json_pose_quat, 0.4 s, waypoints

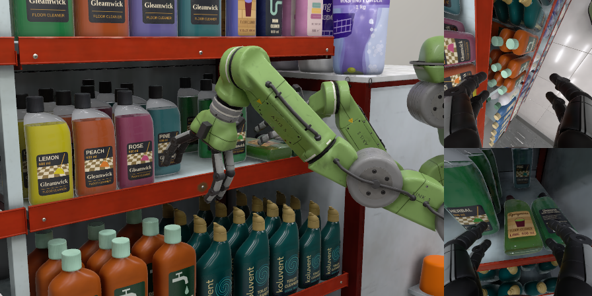R 466 -340 1221, 55 -69 -47, -78 -63 0, 102, tips 18 -59 146, 18 59 147, -18 59 147, -18 -59 147. L 628 117 1206, 43 -22 -88, -76 43 -48, 106, tips 18 61 147, 18 -61 147, -18 -61 147, -18 61 147. Camera 448 1215 1482, 11 -98 -19, -99 -11 0
{"right": {"position": [0.466, -0.340, 1.221], "rotation": [0.223, 0.774, -0.369, 0.465], "gripper": 0.102, "thumb": [0.018, -0.059, 0.146], "index": [0.018, 0.059, 0.147], "middle": [-0.018, 0.059, 0.147], "ring": [-0.018, -0.059, 0.147]}, "left": {"position": [0.628, 0.117, 1.206], "rotation": [0.134, -0.490, 0.836, -0.208], "gripper": 0.106, "thumb": [0.018, 0.061, 0.147], "index": [0.018, -0.061, 0.147], "middle": [-0.018, -0.061, 0.147], "ring": [-0.018, 0.061, 0.147]}}

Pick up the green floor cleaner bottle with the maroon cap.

{"right": {"position": [0.483, -0.357, 1.202]}, "left": {"position": [0.627, 0.117, 1.207], "middle": [-0.018, -0.062, 0.147]}}
